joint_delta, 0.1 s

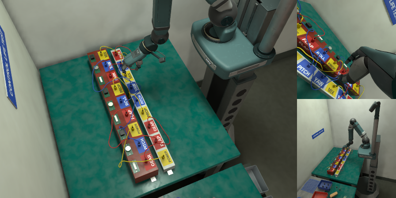R joints 13 32 147 -43 -15, 441 -83 202, 9 -18 -98, 100 -2 10, 28, tips 15 17 124, 15 77 125, 6 43 75. Torso joints 800. Base. Camera 689 729 1226, -21 -51 -83, -92 38 0

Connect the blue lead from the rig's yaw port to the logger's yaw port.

Rt500500500i500500500m500500501 T525 B500500500
